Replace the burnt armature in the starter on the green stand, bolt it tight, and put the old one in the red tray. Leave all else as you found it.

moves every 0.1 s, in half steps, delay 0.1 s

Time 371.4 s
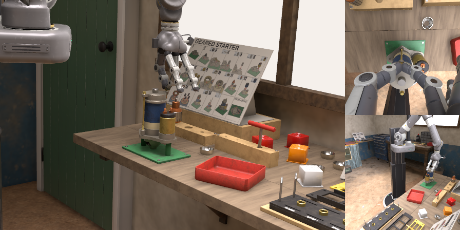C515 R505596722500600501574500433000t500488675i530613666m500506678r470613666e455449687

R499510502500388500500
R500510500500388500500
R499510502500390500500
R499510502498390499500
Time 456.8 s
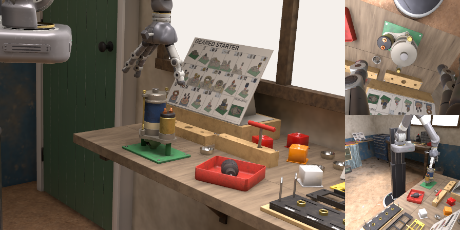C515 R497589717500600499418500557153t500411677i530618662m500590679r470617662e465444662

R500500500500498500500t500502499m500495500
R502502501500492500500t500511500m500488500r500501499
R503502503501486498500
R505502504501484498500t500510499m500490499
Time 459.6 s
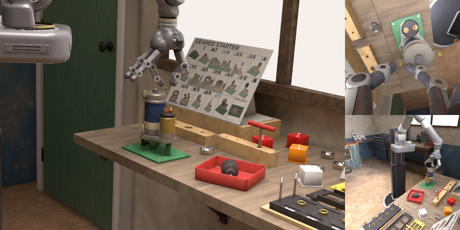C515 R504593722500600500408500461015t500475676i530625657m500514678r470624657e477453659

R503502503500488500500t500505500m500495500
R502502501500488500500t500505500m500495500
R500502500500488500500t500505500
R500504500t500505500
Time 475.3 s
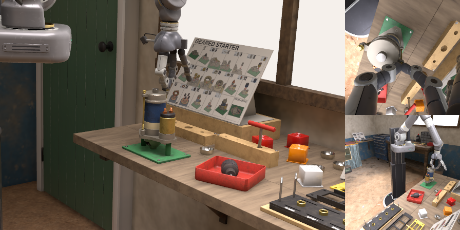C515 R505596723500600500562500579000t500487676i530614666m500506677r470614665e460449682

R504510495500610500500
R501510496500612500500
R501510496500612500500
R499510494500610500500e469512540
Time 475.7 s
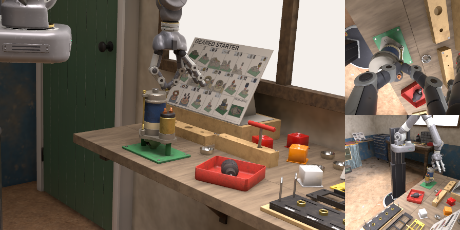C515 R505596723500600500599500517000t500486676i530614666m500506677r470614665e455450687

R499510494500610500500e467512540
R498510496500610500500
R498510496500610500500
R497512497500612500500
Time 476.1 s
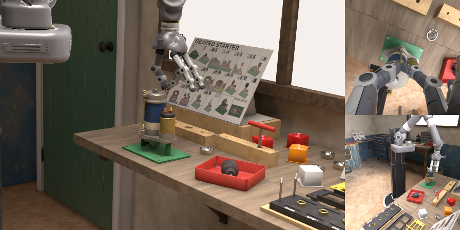C515 R505596722500600500579500438000t500487676i530614666m500506677r470614665e448451694

R497510497500612500500
R496510499500610500500
R497512500499610502500
R497510500499610502500
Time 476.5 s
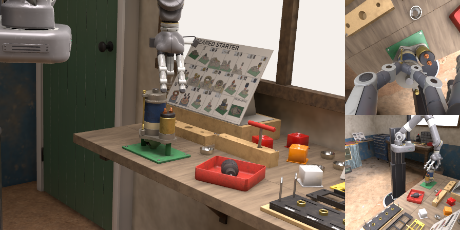C515 R505596721500600501507501400000t500487676i530614666m500505677r470614665e441454701

R496510502500602500500
R499510502500564500500
R499510502500524500500
hold
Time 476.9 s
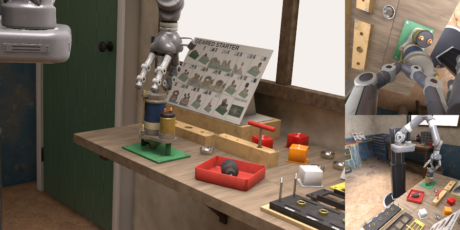C515 R504596722500600501441501419000t500487676i530614666m500506677r470614665e434459708

hold
R502502501
R500494500500494500500
R500494500498454499500i500501499
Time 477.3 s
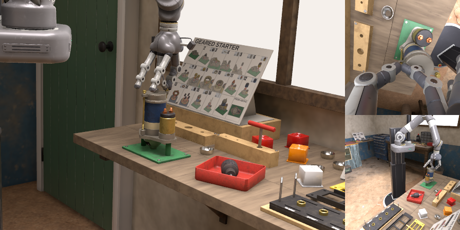C515 R504596722500600501441501419000t500487676i530614666m500506678r470614665e434458708

R503496500498412499500m500493497
R506498499500396500500t500506497i500499500m500492496
R506498499500394500500t500507497i500498501m500491496r500498501
R503498500500392500500t500508497i500497502m500490496r500497502
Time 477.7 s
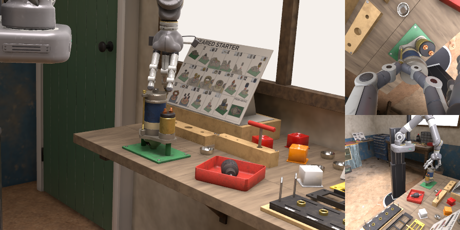C515 R505595721500600500503500400000t500487676i530613666m500506677r470614665e441453701

R502498501500392500500t500508497i500496502m500489495r500496503
R502500501500392500500t500509496i500496503m500487494r500496503
R503500503500394500500t500507497i500492505m500490496r500492505
R502500501500394500500t500502499i500493504m500497499r500492505
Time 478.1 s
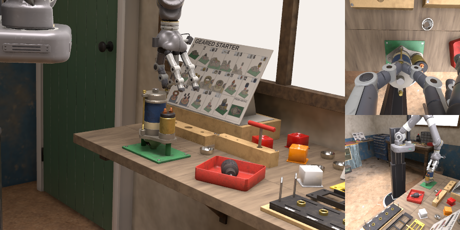C515 R505595722501600500570500428000t500487676i530610668m500506677r470610668e447451695

R500500503500394500500i500496502r500496502
R500500503500394500500i500502499m500498499r500502499
R500500503499392502500i500505497r500505497
R499500502499392502500t500502498i500505497r500505497
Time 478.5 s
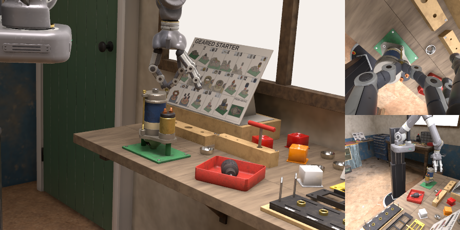C515 R505595722501600500599499514000t500487676i530605671m500506678r470605671e455449686

R499500502500394500500
R499500502500394500500i500502499r500502499
R497500500500394500500t500502499
R497500500500394500500r500501499e521500475
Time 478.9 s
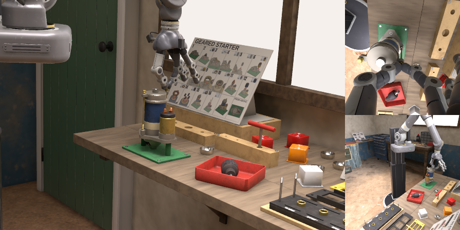C515 R505595723500600500556500583000t500486675i530609668m500506678r470610668e461449679

R497500500500392500500
R497500500500392500500
R498500499500394500500i500501500
R500500497500394500500
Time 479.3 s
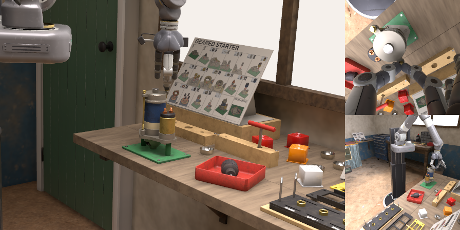C515 R504595723500600500476500597000t500486675i530610668m500506678r470610668e466449673

R497500497500394500500
R497500497498392499500i500501499
R498500499498392499500t500503499i500502498
R500500497500394500500i500502499
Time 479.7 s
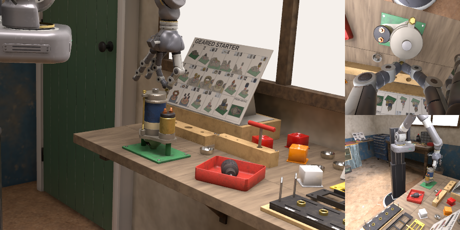C515 R504595723501600500412501547000t500486675i530611668m500506678r470610668e472451667

R500500497500394500500i500499500
R500502497500392500500i500498501
R500502497500400500500i500503498
R500510497500440500500
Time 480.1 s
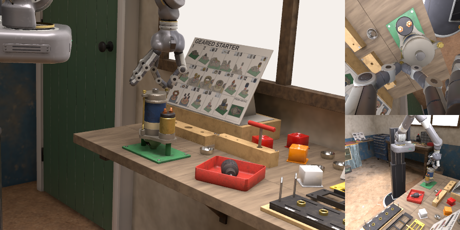C515 R504595722500600500406500467000t500486675i530608670m500506678r470610668e477454660

R500516500500488500500
R500512503500544500500t500505498m500494497r500501499e490498521
R500510503500590500500i500504497m500494498r500502499e480492533
R499510504500608500500r500503498e477492533
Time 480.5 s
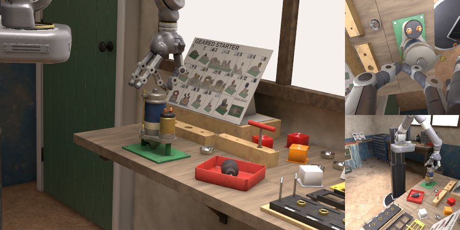C515 R504596722500600500407500464000t500486675i530615666m500506677r470610668e477454661

R502510504502612501500t500505499i500503497e477494533
R502510504502612501500
R503510503500610500500
R505510504499610502500
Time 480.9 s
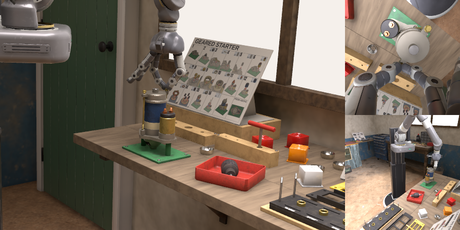C515 R504596722500600501415500553000t500487675i530614666m500506677r470613666e470451670

R506510502499612502500
R504510501500612500500
R504510501501610498500
R506510499500610500500
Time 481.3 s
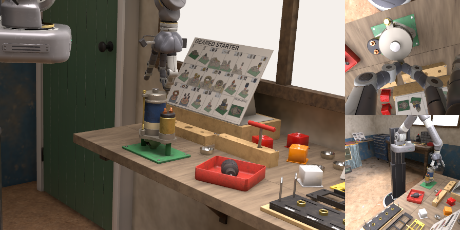C515 R504596723500600500473500596000t500487675i530613667m500506677r470613666e466450674

R507510498502612501500
R505510497502612501500
R505510497500610500500
R504510495500610500500
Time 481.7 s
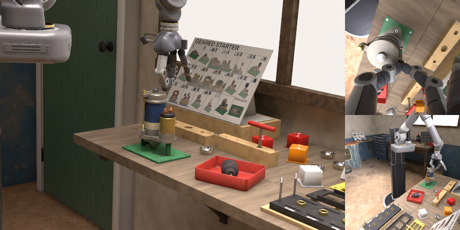C515 R505596723500600501554499584000t500487675i530613667m500506677r470613666e461449680

R504510495500610500500
R502510494500610500500
R502510494500610500500e468510541
R499510494499612502500
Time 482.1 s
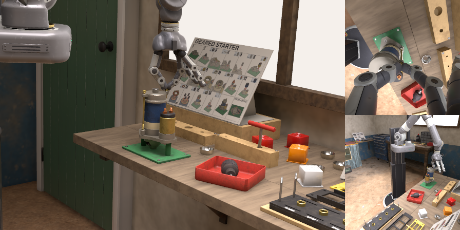C515 R505596723500600501598500518000t500487675i530613667m500506677r470613666e455450687

R499510494499612502500
R499510494500610500500
R497510495500610500500
R495510496500610500500
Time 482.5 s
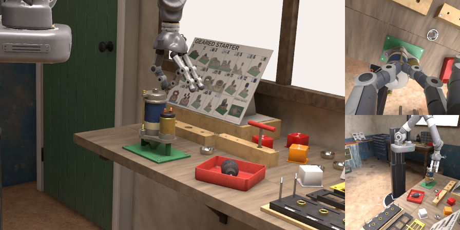C515 R505596722500600501572501430000t500487676i530613667m500506677r470613666e446452696

R497510497500610500500
R497510497499612502500
R496510499499610502500
R494510501498610499500
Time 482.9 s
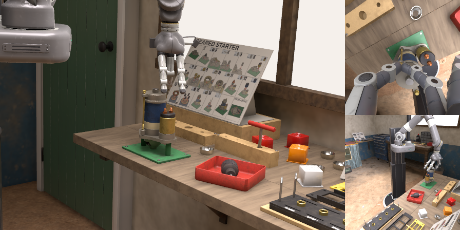C515 R505597721500600501496501400000t500487676i530613667m500506677r470613666e439456704

R496510502498604499500
R499510502500564500500
R499510502500522500500
hold
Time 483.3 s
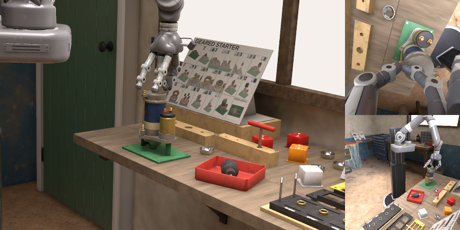C515 R504597721501600501441501419000t500487676i530613667m500506677r470613666e434459709

hold
R499502502
R500494500499494502500
R502494501499454502500t500506498m500493498r500501500
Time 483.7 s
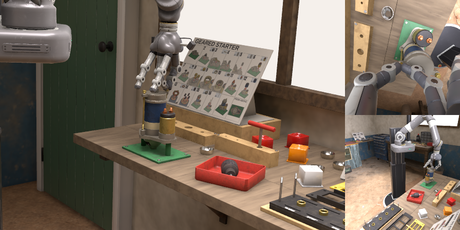C515 R504596721500600500441500419000t500487676i530613667m500506677r470613666e433459709

R503496500500414500500m500492497
R504498498501396498500t500506498i500505496m500491497r500499501
R504498498500392500500t500507498i500504497m500490496r500497502
R503498503500392500500t500508497m500489495r500496502
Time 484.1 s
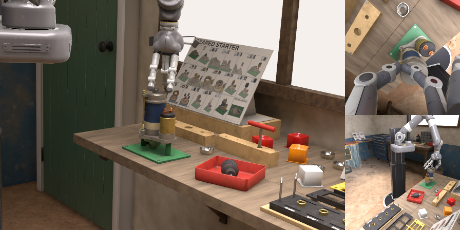C515 R505596721500600500492500400000t500487676i530613667m500506678r470614665e439455703

R503500503500394500500t500509496i500503498m500488494r500496503
R502500501500392500500t500509496i500501499m500487494r500496503
R502498501500392500500t500507497i500497502m500489495r500492505
R502498501500394500500t500502499i500496503m500497499
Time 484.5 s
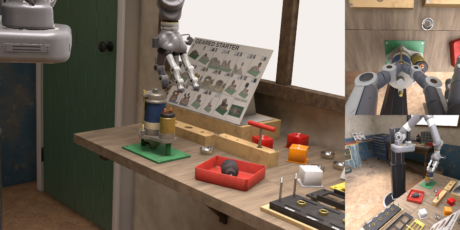C515 R505596722501600500569500428000t500488676i530615666m500506678r470610668e446451696

R502500501500394500500r500497501
R500500503500394500500t500502499i500500499m500498499r500502499
R500500503500392500500i500503497r500505497
R499500502499392502500i500504497r500505497
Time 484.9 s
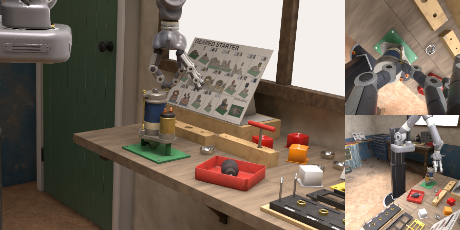C515 R505596722501600500600499503000t500487676i530611668m500506678r470604671e453449688

R499500502499392502500i500507495
R499500502500394500500e522500477
R499500502500394500500t500502499r500502499
R497500500500392500500
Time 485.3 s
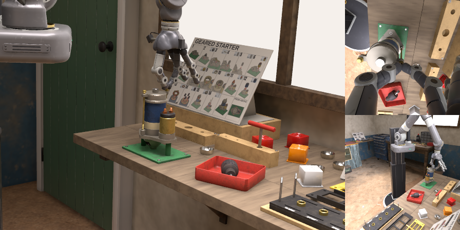C515 R505596723500600500565500576000t500487676i530615666m500507678r470609669e459449682

R497500500500394500500
R498500499500394500500
R498500499500394500500
R496500499500392500500
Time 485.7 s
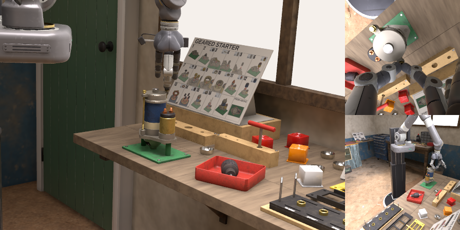C515 R505596723500600500487500599000t500487676i530616664m500507678r470611668e465449675

R497500497500392500500
R497500497500392500500
R500500497500394500500
R500500497498394499500
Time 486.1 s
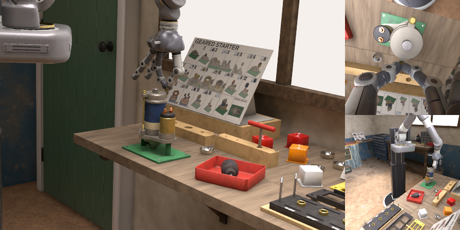C515 R504595723500600500412500547000t500487676i530616664m500507678r470611668e472451667

R500502497500392500500
R500502497500392500500e521510475
R503502497500400500500
R498508499500440500500
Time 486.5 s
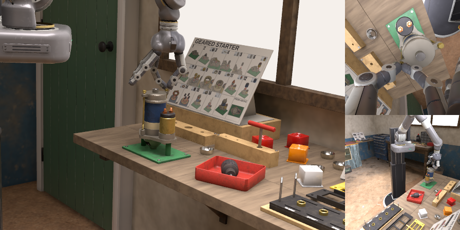C515 R504596722500600500406500467000t500487676i530616664m500507678r470611668e477453661

R500516500500488500500
R499512502500544500500t500504498i500501499m500494497r500501499
R500510503500590500500r500502499
R500510503500608500500t500504498i500502498m500494498r500502498
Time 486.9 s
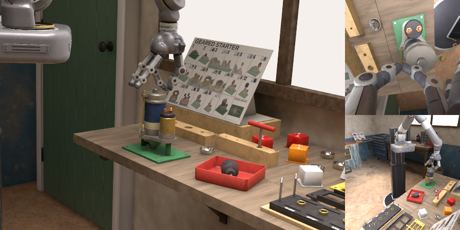C515 R504597722500600500404500473000t500487675i530616665m500506677r470611668e476453663

R500510503500612500500r500502498
R502510504502612501500t500504499
R503508503502610501500
R503508503500610500500
